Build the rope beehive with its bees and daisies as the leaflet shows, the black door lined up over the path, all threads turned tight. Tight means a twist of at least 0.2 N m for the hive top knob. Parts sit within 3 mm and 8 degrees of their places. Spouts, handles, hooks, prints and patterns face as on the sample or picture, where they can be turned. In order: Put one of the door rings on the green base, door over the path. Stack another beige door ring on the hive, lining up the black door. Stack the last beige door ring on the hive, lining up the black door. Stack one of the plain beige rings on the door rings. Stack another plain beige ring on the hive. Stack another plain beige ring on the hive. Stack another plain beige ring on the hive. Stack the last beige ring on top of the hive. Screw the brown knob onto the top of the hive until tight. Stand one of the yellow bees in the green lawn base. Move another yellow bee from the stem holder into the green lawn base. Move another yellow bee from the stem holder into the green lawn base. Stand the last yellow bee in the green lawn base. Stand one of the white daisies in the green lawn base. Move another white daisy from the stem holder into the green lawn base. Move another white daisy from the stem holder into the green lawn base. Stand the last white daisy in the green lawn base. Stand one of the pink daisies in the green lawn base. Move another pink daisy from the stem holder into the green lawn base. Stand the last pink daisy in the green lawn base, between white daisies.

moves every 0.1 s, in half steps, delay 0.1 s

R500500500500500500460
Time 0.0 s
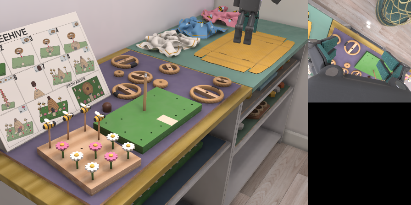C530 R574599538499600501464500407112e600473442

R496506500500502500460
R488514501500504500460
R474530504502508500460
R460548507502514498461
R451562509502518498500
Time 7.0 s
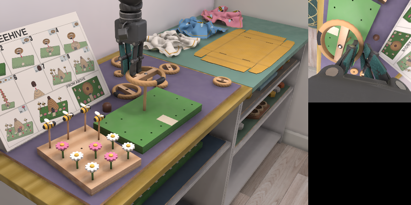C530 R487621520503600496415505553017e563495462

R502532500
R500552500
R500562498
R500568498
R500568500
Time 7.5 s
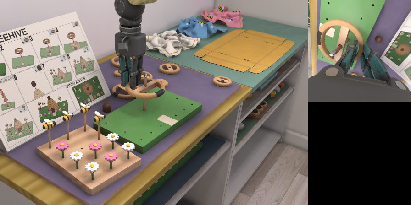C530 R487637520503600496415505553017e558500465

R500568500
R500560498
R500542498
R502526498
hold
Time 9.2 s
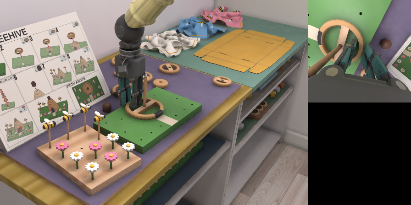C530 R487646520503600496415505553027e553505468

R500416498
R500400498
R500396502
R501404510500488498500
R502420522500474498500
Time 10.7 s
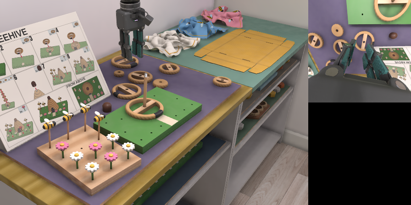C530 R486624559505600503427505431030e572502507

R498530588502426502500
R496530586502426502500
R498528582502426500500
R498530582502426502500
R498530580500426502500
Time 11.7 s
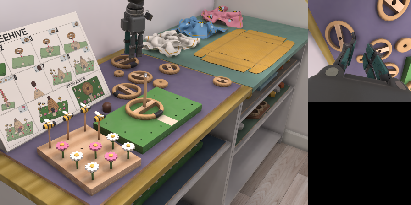C530 R486642604497600505555506417030e584534549

R501538538502454502500
R499528514502474502500
R498512498
hold
R500498498
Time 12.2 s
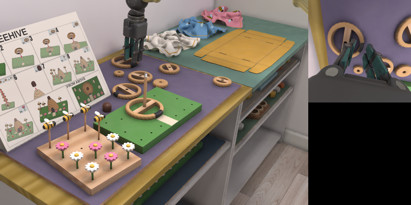C530 R486649609495600505573507432030e585541554

hold
hold
hold
R500496496
R498496496
hold
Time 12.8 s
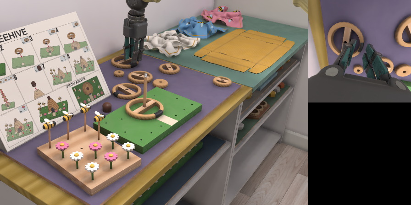C530 R486649609495600505573507432030e585541554

R500498498
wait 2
R500506500
R500514500
R502524500
R502528500
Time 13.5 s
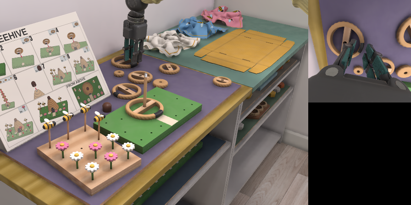C530 R486652609495600505573507432030e584542554

R502526500500498500500
R500518498
R500508498
hold
hold
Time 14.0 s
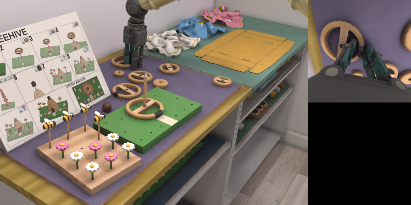C530 R486656609495600505573507432030e583544555

R500498500500500500478
hold
hold
hold
hold
hold
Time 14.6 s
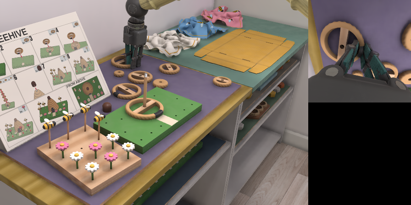C530 R486656609495600505573507432017e583545555

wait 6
R502484500
R502466496
R506444476
R510430449
R517430425500498500500
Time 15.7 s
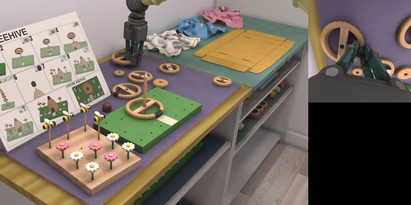C530 R487646604494600505573507432017e587536552

R520438408
R521446402498498498500e534430474
R521452400e532436472
R523454398498498498500e530438468
R523456396500496498500
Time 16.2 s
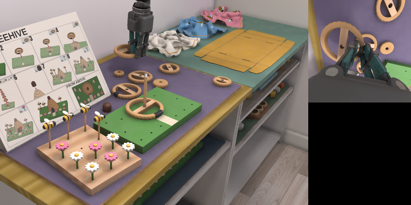C530 R492633581495600504574507433017e596516544

R521454396
R521456396498498498500
R523456398
R523458398498498498500
R523456396
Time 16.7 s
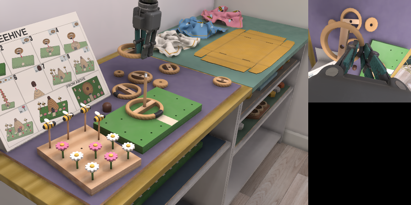C530 R497621554495600504576506435017e602500532

R521456396498498500500
R521458396498496500500e525458460
R523462396e523462458
R523468394500498498500e519462455
R523474394500498498500e513466453
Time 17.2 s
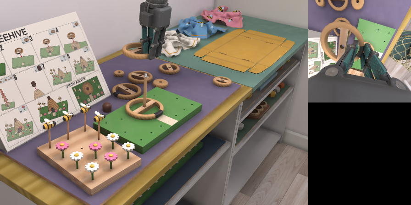C530 R503610526495600504577506436017e608488519

R521498402498496498500e501474458
R518522417e488486467
R508536449
R503534480
R500520496
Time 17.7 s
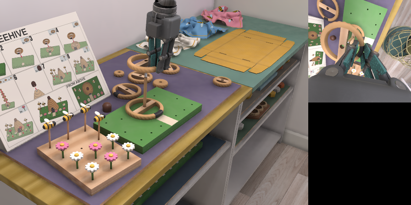C530 R507613506496600503578505438017e606485511

hold
hold
hold
R500506498
R502512498
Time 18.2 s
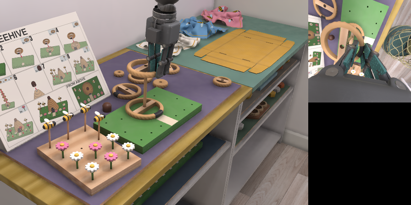C530 R507615506496600503578505438017e605485511

R502518498
R500522498
R500522498
R500518500
R500510500
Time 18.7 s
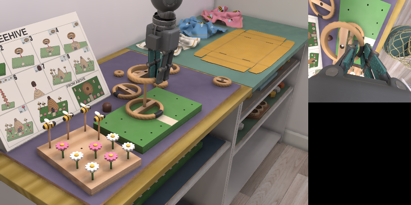C530 R507621505496600503578505438017e602486511

hold
hold
hold
R500510498
R500524498
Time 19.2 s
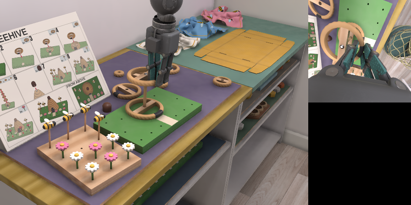C530 R507622506496600503578505438017e601487511

R500544500
R500556500
R500564498
R500562498
R500558498
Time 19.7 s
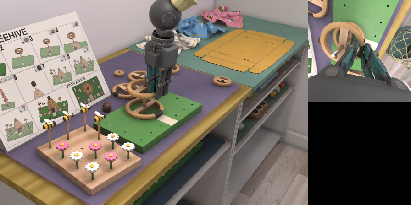C530 R507637506496600503578505438017e591492511

R500550498
R500536498
R500522500
R500508500
hold
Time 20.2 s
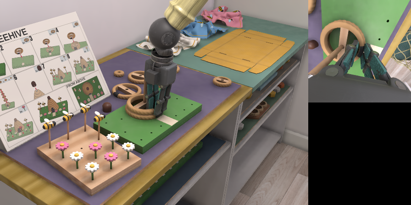C530 R507646506496600503578505438017e585495511

hold
R500502498500500500510
R500502498500500500509
hold
R500498500
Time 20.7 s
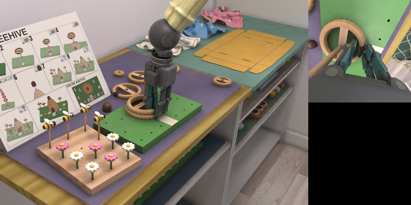C530 R507646505496600503578505438026e585495511

hold
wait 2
R500486500
R500468500
R500440500
R500418500e555472508
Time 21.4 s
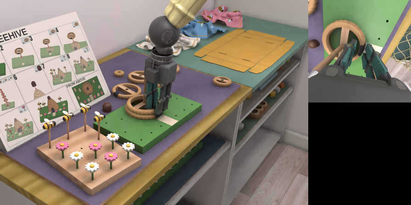C530 R507642505496600503578505438026e590492511

R500404500e565470508
R500398500500502500500e562470500
R495400508500518498500e551470486
R488412523500538498500e530474476
R471450550500556498500
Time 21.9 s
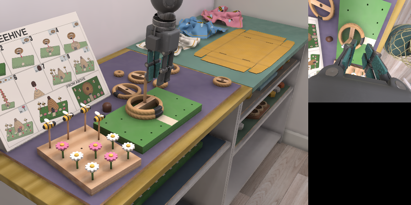C530 R506615507496600503572505431026e604484509

R457488575498568498500
R450518586498574498500
R452532586498574498500
R454538581500572498500
R454546581500568500500
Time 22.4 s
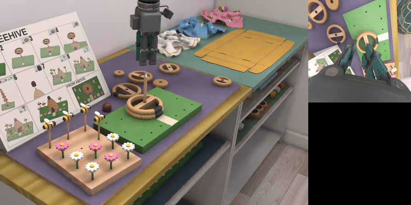C530 R496615527500600502516502401026e590489506

R455556579500566502500
R459564575500566502500
R464574565500564500500
R470582552500564500500
R479586538500560502500
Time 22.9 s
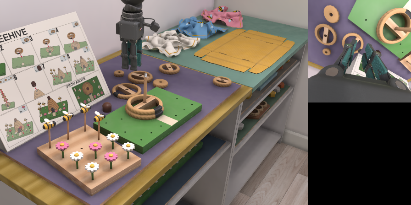C530 R485632547501600500455501410026e570504507

R488582525500552502500
R495562510500536502500
R498540502502520502500
R502518498
R502504498500502500500
